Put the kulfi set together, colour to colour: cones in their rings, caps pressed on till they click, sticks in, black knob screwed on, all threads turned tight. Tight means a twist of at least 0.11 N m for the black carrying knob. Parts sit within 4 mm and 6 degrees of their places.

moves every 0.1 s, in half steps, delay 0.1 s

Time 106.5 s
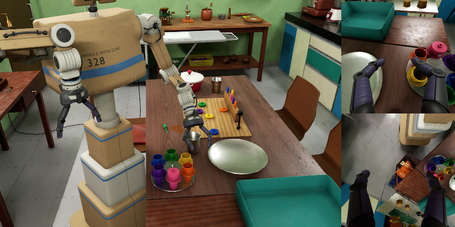C528 R421629471500600500574500567126t500426646i500574647e372551454 L532685521525561424405500469061t500539646i500462646e497643629

L549494602499462498500
L547494605500462500500
L543498606500462500500
L537500605500462500500
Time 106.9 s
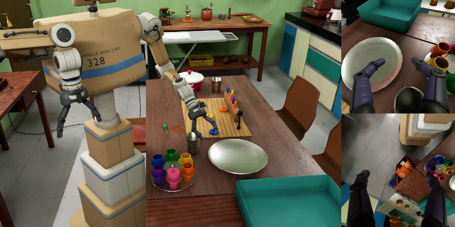C528 R421629471500600500574500567126t500426646i500574647e372551454 L543684541543560433416500445061t500539646i500461646e491641643

L532504608502462499500e457486544
L529508610502460499500e457486540
L523514609500462500500
L519516609500462500500
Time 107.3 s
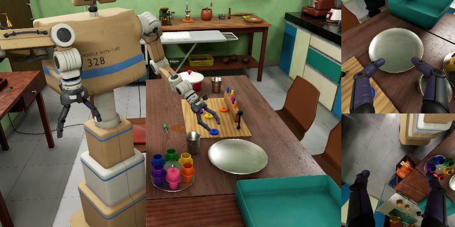C528 R421629471500600500574500567126t500426646i500574647e372551454 L550685564559561447434500425061t500539646i500461646e483638653

L513518611502460499500
L508520612502458499500
L503522608500460500500
L500524610500460500500
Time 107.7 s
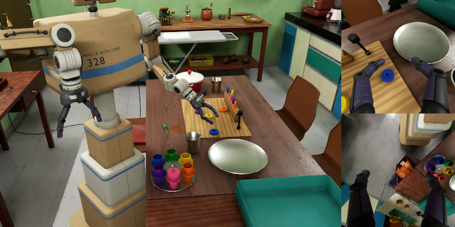C528 R421629471500600500574500567126t500426646i500574647e372551454 L554689587571561465456500410061t500539646i500461646e472635658

L495522606502460499500
L492520601502460499500e458498491
L488518596500458500500e462502486
L485520591500458500500e464504481
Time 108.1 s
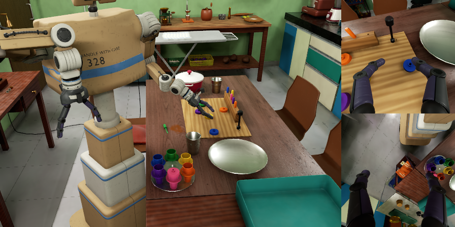C528 R421629471500600500574500567126t500426646i500574647e372551454 L554693609578561486482500402061t500539646i500461646e462633659

L481520589500458500500e464506478
L479518588503460501500
L473520591503460501500
L471522595500460500500
